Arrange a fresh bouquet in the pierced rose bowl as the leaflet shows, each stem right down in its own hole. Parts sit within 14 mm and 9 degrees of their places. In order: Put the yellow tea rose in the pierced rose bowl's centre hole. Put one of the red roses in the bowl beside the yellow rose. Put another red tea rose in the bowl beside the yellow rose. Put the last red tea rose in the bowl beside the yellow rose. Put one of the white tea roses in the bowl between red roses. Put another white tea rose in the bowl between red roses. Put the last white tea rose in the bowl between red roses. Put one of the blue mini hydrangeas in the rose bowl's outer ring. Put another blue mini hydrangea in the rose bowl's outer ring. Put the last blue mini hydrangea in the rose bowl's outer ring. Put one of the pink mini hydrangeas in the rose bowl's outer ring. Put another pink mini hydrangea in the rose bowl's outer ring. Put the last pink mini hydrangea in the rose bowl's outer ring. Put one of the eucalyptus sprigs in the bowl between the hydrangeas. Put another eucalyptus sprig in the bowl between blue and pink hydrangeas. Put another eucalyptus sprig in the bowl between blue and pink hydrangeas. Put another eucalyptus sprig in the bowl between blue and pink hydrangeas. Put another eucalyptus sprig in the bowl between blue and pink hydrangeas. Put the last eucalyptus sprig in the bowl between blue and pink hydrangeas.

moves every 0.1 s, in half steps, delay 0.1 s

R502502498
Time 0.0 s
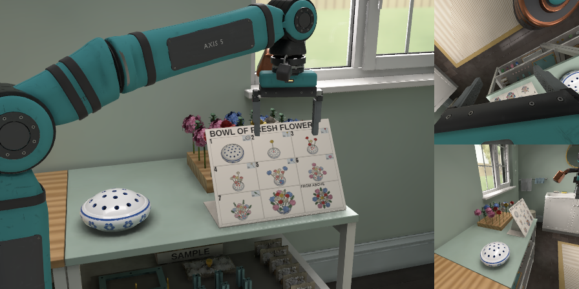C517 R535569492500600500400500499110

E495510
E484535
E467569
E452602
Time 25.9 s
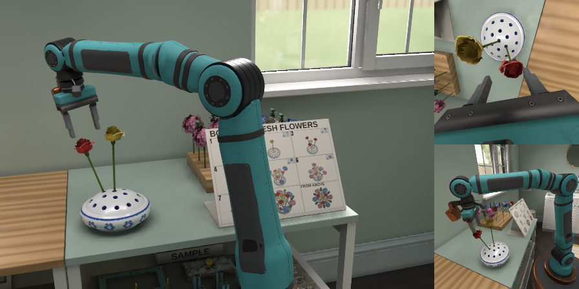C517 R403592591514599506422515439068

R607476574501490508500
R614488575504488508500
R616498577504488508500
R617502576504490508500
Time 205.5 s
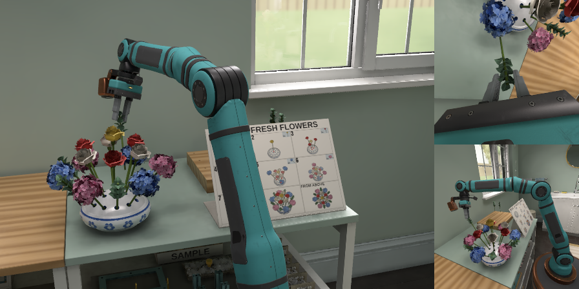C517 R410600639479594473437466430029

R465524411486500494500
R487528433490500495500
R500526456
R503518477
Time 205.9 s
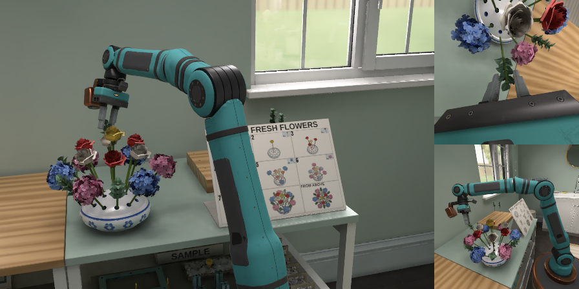C517 R405604626483593466436464433029

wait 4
R503500497
hold
R506500497
hold
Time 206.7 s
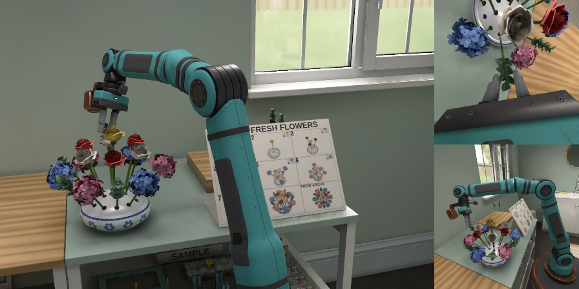C517 R405606625483592466436463433029

hold
hold
hold
R504510490
R509520483
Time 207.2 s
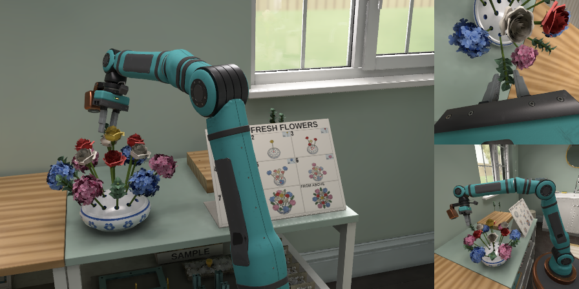C517 R406606626483592466436463433029

R510530476
R512532475
R509538472
R510544468
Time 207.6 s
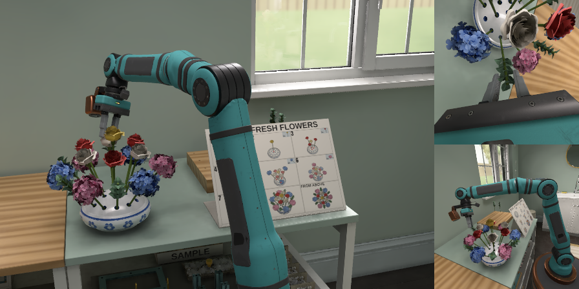C517 R407610622483592466435463433029

R509542469
R509534472
R506524480
R506516486
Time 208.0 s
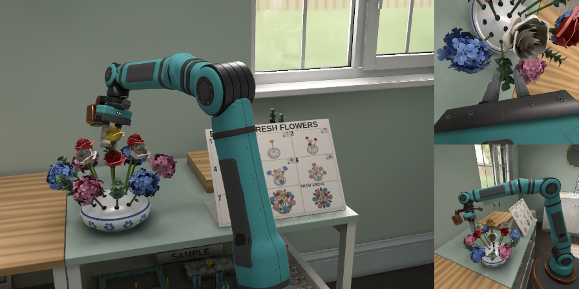C517 R408617618483592466435463433029

R503508492
hold
hold
hold
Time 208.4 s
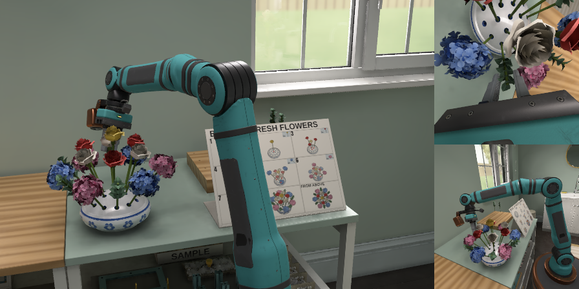C517 R409619616483593466436463433029

R501502499499500501515
hold
hold
hold
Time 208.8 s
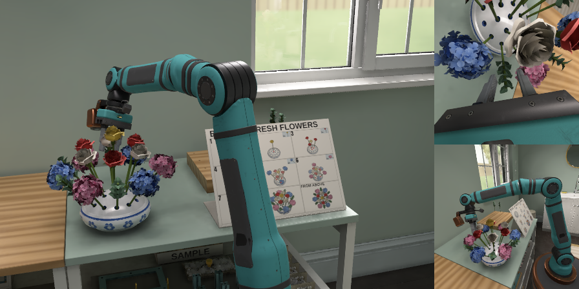C517 R409619617482592466436463433044

R500492503
R497478511
R498462524
R504450538501500499500
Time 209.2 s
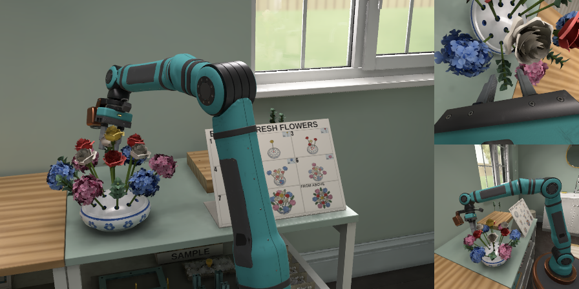C517 R408616618482592466436463433044

R523446550503500500500
R553450560506498500500
R584460564508496500500
R604470566511496500500
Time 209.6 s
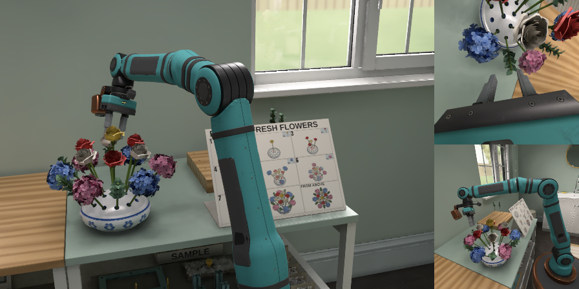C517 R415607628483593468436464432044

R615480565511496500500
R622486562511496501500
R625490562511496501500
R626492562513496499500
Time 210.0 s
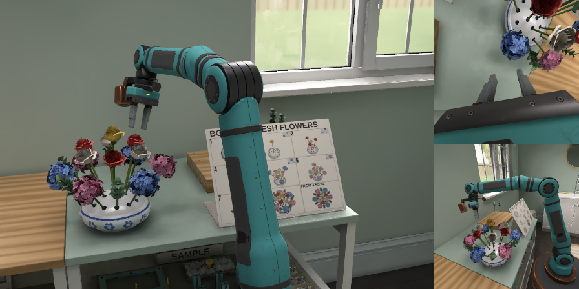C517 R435604640482595473438468428044

R626492561513494500500
R627492560512494498500
R626492559512494498500
R627492559512496498500
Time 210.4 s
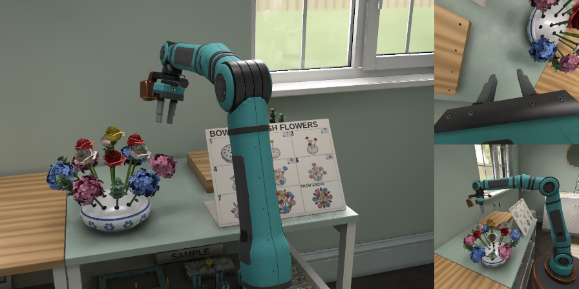C517 R456603651483596479440473424044

R625494559513496500500
R626492559513496500500
R626492560513494500500
R627492560512494499500
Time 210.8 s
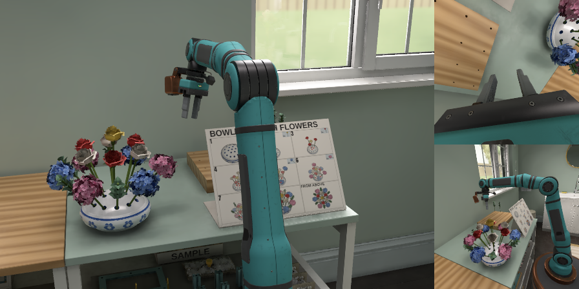C517 R475602660483597485442477422044

R626494561512494499500
R627494562512496499500
R626494561512496499500
R627492561512496499500
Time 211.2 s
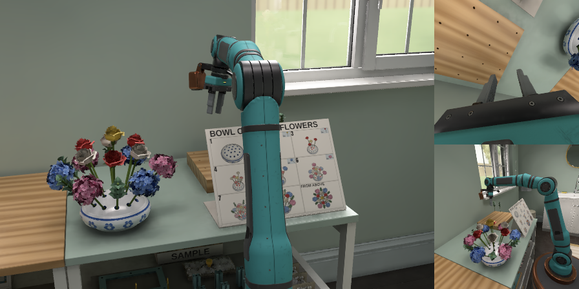C517 R499600672483598491445483418044

R625494560512496499500
R625492561512496499500
R625494559512496500500
R624494560512494500500
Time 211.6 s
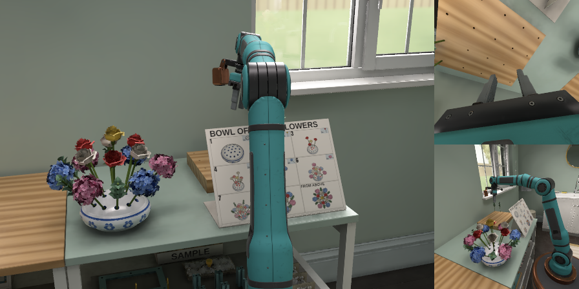C517 R520599683483598497447488416044

R626496560512494500500
R622496561512494500500
R623498561512496500500
R622502560513496499500
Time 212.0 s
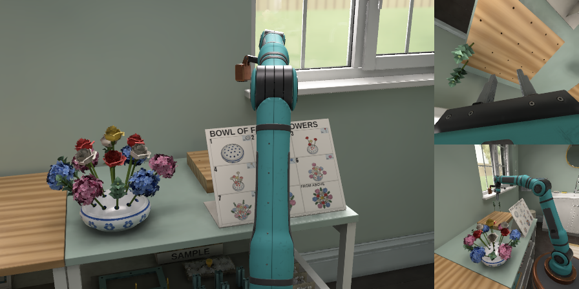C517 R542598693482598503450494414044

R615512558511496498500
R600524553511496498500
R572532542
R542536527
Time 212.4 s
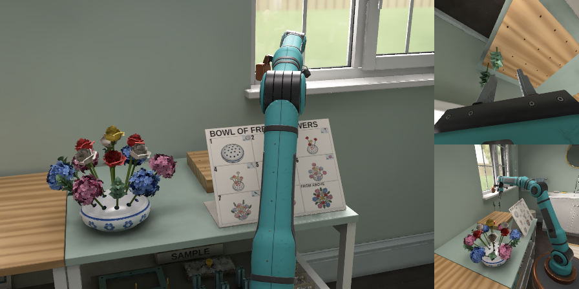C517 R560601703482598508452499412044

R521528514504500498500
R506516503
hold
hold
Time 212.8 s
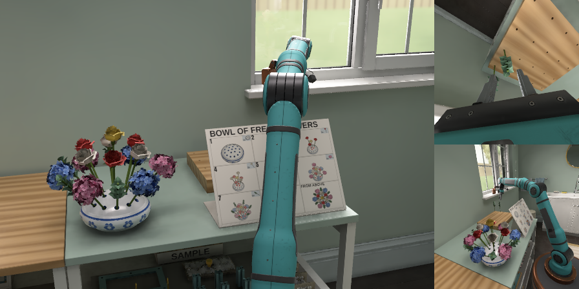C517 R563605705483598510452500412044

hold
hold
R496500497
R494500497
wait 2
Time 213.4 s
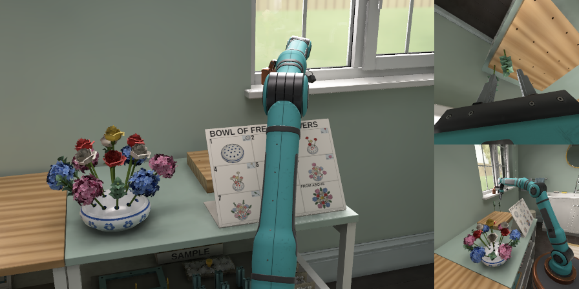C517 R562605705483598510452500412044

hold
R494514501500500500504
R490532503
R485556506
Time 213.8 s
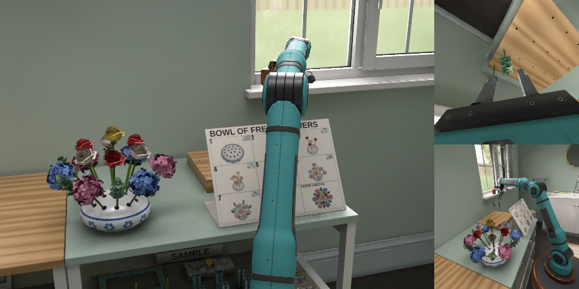C517 R562606705483598510452500412048

R484568504
R486564503
R489548501
hold
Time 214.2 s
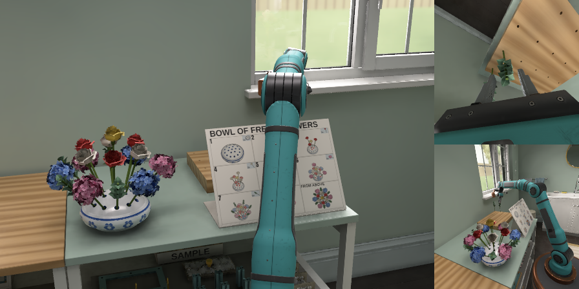C517 R559617707483598509452500412048

R497510499
hold
hold
hold
R498500496500500500477
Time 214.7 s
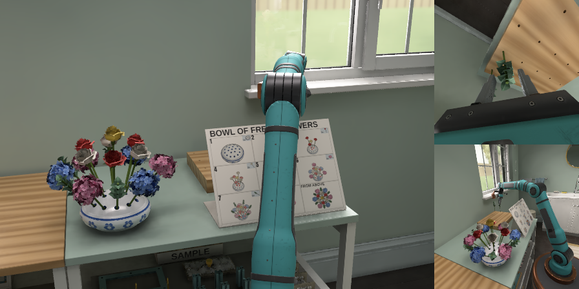C517 R559618707483598510452500412048

hold
hold
hold
R499496498
R499482498
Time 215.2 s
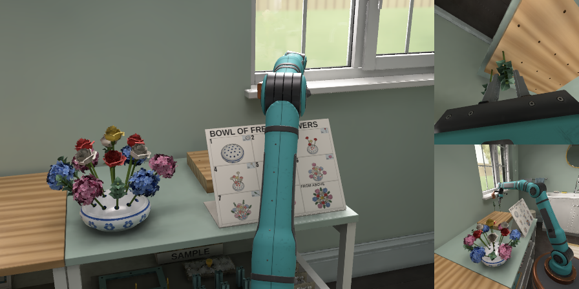C517 R559619707483598510452500412029

R499464498
R498446496
R498434496
R494426489501500502500
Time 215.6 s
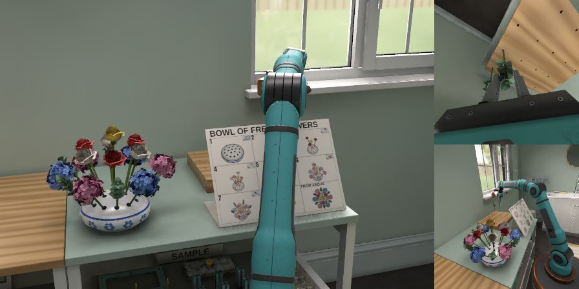C517 R559612707483598510452500412029

R488420482499502503500
R472424458498504505500
R455430436498506508500
R439442412498508513500
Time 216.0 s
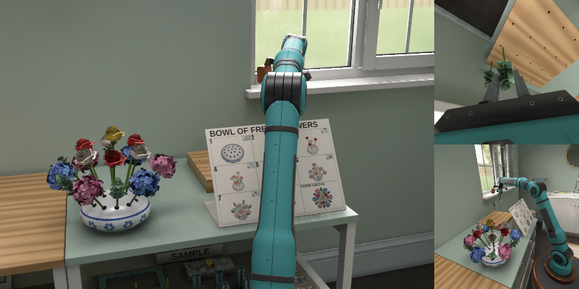C517 R556599703481598509451499413029

R430452397497508515500
R424462391497510515500
R422466388498510515500
R423468388496510517500
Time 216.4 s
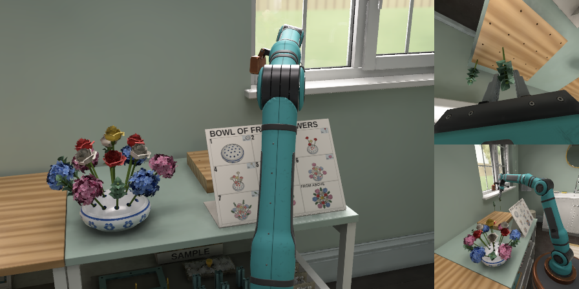C517 R545591686474596509446494416029

R423470385496510517500
R422472386496510515500
R422472386496510515500
R423470388496510515500
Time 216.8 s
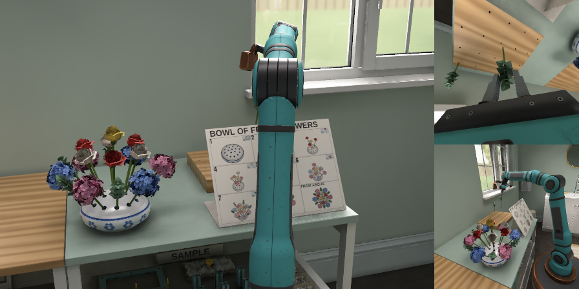C517 R531586667466593510442487419029

R423472388497510517500
R423472388498510517500
R422472386498510517500
R425472386495510517500
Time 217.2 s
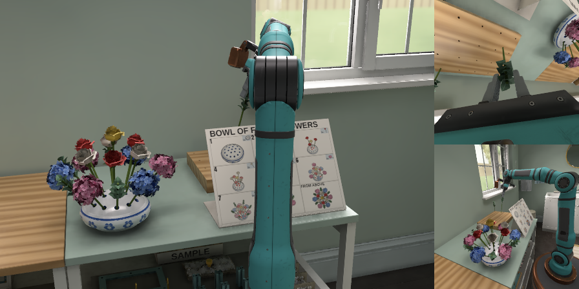C517 R518581648458590511439480423029

R425472386495510517500
R425474385496510517500
R425476385497510515500
R429478382496510514500
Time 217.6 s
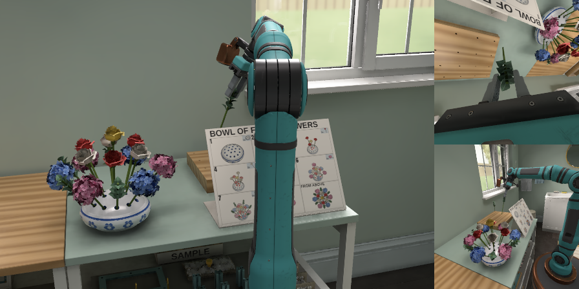C517 R505576629450586511436473428029

R433482380496510514500
R442492377495510513500
R449504375494508511500
R459518373494508508500
